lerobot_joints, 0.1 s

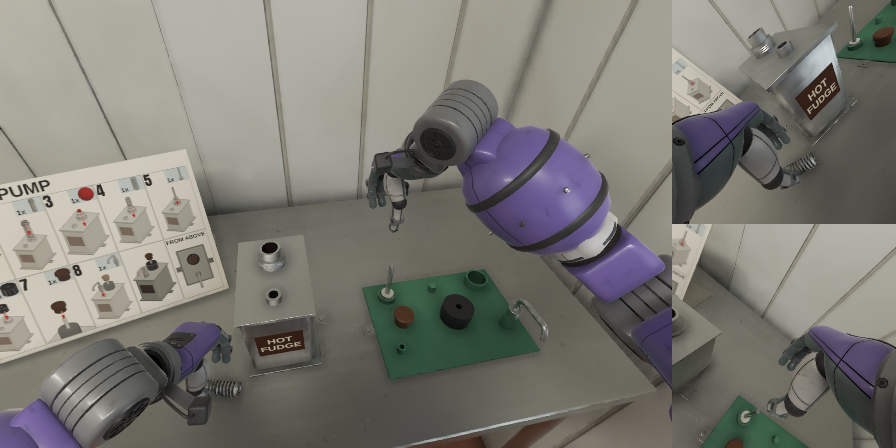R joints 54 45 -28 114 42 -93 37, 497 -232 1069, -2 1 -100, 100 0 -2, 52, tips 15 13 124, 24 80 125, 6 80 125, -10 40 66. L joints 33 39 -47 125 21 -75 37, 384 88 911, -1 0 -100, -93 38 1, 42, tips 15 -18 125, 23 -75 125, 6 -75 126, -10 -40 66. Torso joints 515. Base. Head -17 41. Camera 112 -25 1418, 72 -22 -66, -30 -96 0
{"right_j1.pos": 53.5, "right_j2.pos": 44.9, "right_j3.pos": -27.9, "right_j4.pos": 114.0, "right_j5.pos": 41.6, "right_j6.pos": -92.8, "right_j7.pos": 36.5, "right_grip.pos": 54, "right_thumb_x.pos": 15.1, "right_thumb_y.pos": 13.3, "right_thumb_z.pos": 124.1, "right_index_x.pos": 23.6, "right_index_y.pos": 80.2, "right_index_z.pos": 125.5, "right_middle_x.pos": 5.9, "right_middle_y.pos": 80.4, "right_middle_z.pos": 125.2, "right_ring_x.pos": -9.8, "right_ring_y.pos": 40.0, "right_ring_z.pos": 66.0, "left_j1.pos": 32.9, "left_j2.pos": 39.4, "left_j3.pos": -46.9, "left_j4.pos": 125.3, "left_j5.pos": 21.0, "left_j6.pos": -74.7, "left_j7.pos": 36.8, "left_grip.pos": 44, "left_thumb_x.pos": 15.3, "left_thumb_y.pos": -18.2, "left_thumb_z.pos": 124.9, "left_index_x.pos": 23.4, "left_index_y.pos": -75.2, "left_index_z.pos": 125.4, "left_middle_x.pos": 6.4, "left_middle_y.pos": -75.0, "left_middle_z.pos": 125.6, "left_ring_x.pos": -10.0, "left_ring_y.pos": -40.3, "left_ring_z.pos": 65.9, "t1.pos": 514.7, "forward.pos": 0.0, "left.pos": 0.0, "turn_left.pos": 0.0, "pan.pos": -17.2, "tilt.pos": 41.3}

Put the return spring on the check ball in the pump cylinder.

{"right_j1.pos": 53.5, "right_j2.pos": 44.9, "right_j3.pos": -27.9, "right_j4.pos": 114.1, "right_j5.pos": 41.5, "right_j6.pos": -92.8, "right_j7.pos": 36.6, "right_grip.pos": 55, "right_thumb_x.pos": 14.4, "right_thumb_y.pos": 13.2, "right_thumb_z.pos": 124.1, "right_index_x.pos": 23.6, "right_index_y.pos": 80.3, "right_index_z.pos": 125.4, "right_middle_x.pos": 5.9, "right_middle_y.pos": 80.5, "right_middle_z.pos": 125.2, "right_ring_x.pos": -9.8, "right_ring_y.pos": 39.9, "right_ring_z.pos": 65.9, "left_j1.pos": 31.2, "left_j2.pos": 38.7, "left_j3.pos": -47.9, "left_j4.pos": 123.0, "left_j5.pos": 18.6, "left_j6.pos": -71.7, "left_j7.pos": 36.7, "left_grip.pos": 44, "left_thumb_x.pos": 15.4, "left_thumb_y.pos": -18.6, "left_thumb_z.pos": 124.9, "left_index_x.pos": 23.3, "left_index_y.pos": -75.2, "left_index_z.pos": 125.4, "left_middle_x.pos": 6.3, "left_middle_y.pos": -75.0, "left_middle_z.pos": 125.5, "left_ring_x.pos": -10.0, "left_ring_y.pos": -40.2, "left_ring_z.pos": 65.4, "t1.pos": 514.8, "forward.pos": -0.1, "left.pos": -0.1, "turn_left.pos": 0.0, "pan.pos": -17.2, "tilt.pos": 41.3}
